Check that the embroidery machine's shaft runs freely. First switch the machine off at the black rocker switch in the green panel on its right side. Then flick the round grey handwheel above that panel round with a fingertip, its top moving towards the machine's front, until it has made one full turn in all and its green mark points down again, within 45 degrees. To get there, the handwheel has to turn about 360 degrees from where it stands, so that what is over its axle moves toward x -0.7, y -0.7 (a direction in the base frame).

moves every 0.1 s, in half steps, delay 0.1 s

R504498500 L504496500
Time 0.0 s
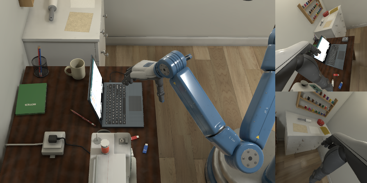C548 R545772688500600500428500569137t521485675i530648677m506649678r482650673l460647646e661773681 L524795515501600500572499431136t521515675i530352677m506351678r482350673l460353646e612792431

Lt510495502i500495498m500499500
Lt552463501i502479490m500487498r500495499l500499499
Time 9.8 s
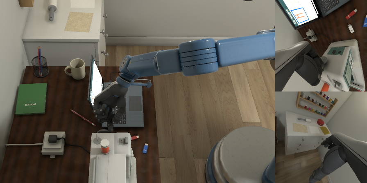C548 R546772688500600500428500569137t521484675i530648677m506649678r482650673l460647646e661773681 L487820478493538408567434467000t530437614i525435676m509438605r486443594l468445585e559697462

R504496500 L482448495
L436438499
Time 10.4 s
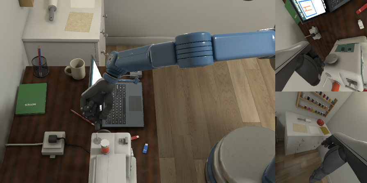C548 R546772689500600500428500569137t521484675i530648677m506649678r482650673l460647646e661773681 L471815478495537407567432469000t530437614i524432677m509438605r486443594l468445585e556695468

L480536497e476516545
hold
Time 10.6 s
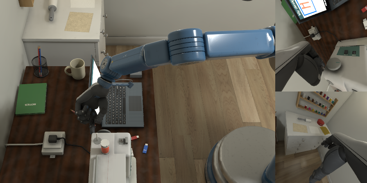C548 R545773688500600500428500569137t521484675i530648677m506649678r482650673l460647646e661773681 L466822477495537407567432470000t530437614i524432677m509438605r486443594l468445585e552698475

L506494498
hold
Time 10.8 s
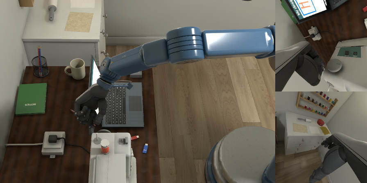C548 R545772688500600500428500569137t521484675i530648677m506649678r482650673l460647646e661773681 L466822477495537407567432469000t530437614i524432677m509438605r486443594l468445585e552698476

R502498500 L508496498
L530492499
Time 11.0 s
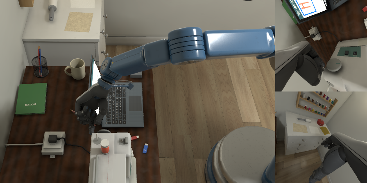C548 R546772688500600500428500569137t521484675i530648677m506649678r482650673l460647646e661773681 L467821477494537407567433469000t530437614i524432677m509438605r486443594l468445585e552698476

L550486500
R506496498 L550480500
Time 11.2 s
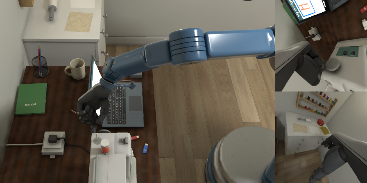C548 R545772688500600500428500569137t521484675i530648677m506649678r482650673l460647646e661773681 L468821477494538408567433468000t530437614i524432677m509438605r486443594l468445585e553697474

L540480498
L538486498i501505499
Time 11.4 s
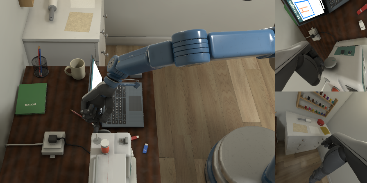C548 R545772688500600500428500569137t521484675i530648677m506649678r482650673l460647646e661773681 L473819478492538408568434467000t530437614i523424679m509438605r486443594l468445585e555695471

R504498502 L542490496i501506498
R502498500 L552482496i501507498
